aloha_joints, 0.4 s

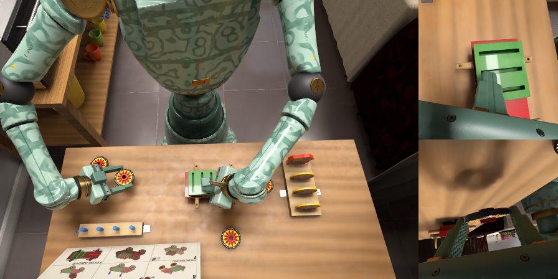R joints 30 58 -53 75 144 -91 92, 348 -314 62, -23 73 -64, -95 -30 0, 63. L joints 64 5 -82 56 117 -81 -55, 458 -54 90, -28 -46 -84, -87 50 1, 0. Torso joints 379. Base. Camera 644 -106 885, -40 11 -91, 24 97 1
[1.122, 0.094, -1.423, 0.977, 2.045, -1.413, -0.959, 0.00, 0.532, 1.008, -0.918, 1.308, 2.510, -1.594, 1.613, 0.57, 0.379, 0.000, 0.000, 0.000]

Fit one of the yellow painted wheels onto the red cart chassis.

[1.114, 0.081, -1.426, 0.951, 2.033, -1.405, -0.973, 0.00, 0.668, 1.051, -1.004, 1.695, 2.199, -1.554, 1.932, 0.48, 0.379, 0.000, 0.000, 0.000]
